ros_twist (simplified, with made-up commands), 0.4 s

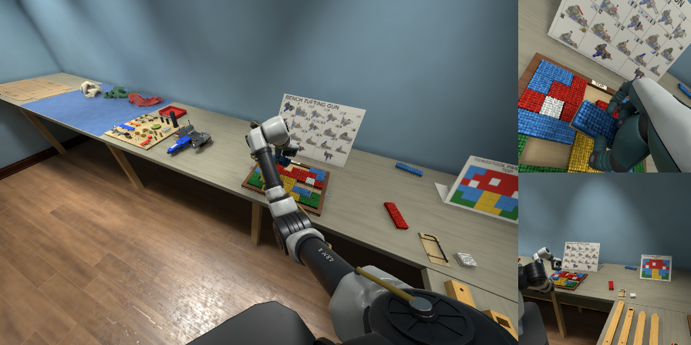R 592 -397 132, 0 0 -100, 45 -89 0, 21, tips 17 21 107, 17 70 108, 6 45 63, -10 42 56, -22 42 51. Base. Head -26 38. Camera 124 -41 600, 64 -34 -69, -43 -90 5

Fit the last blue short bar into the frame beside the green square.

twist: {linear: {x: 0.006, y: 0.105, z: -0.121}, angular: {x: 0.01, y: -0.01, z: 0.46}}
gripper: {position: 0.006}
thumb: {thumb_x: 0.000, thumb_y: 0.000, thumb_z: 0.000}
index: {index_x: 0.000, index_y: 0.000, index_z: 0.000}
middle: {middle_x: 0.000, middle_y: 0.000, middle_z: 0.000}
ring: {ring_x: 0.000, ring_y: 0.000, ring_z: 0.000}
little: {little_x: 0.000, little_y: 0.000, little_z: 0.000}
cmd_vel: {linear: {x: 0.000, y: 0.000}, angular: {z: 0.000}}
head: {pan: 0.00, tilt: 0.00}
